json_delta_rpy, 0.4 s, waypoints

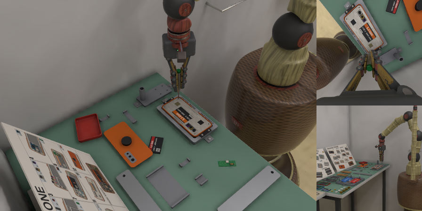R 449 -68 941, -1 0 -100, 90 -43 -1, 10. Base. Camera 843 512 1567, -33 -61 -72, -86 51 -4

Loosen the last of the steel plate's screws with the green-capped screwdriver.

{"arm": {"position": {"x": 0.4, "y": -0.3, "z": -2.3}, "rotation": {"roll": 0.6, "pitch": -0.7, "yaw": 47.8}, "grip": 0.00}, "base": {"forward": 0.1, "left": -0.2, "turn_left": 0.0}}
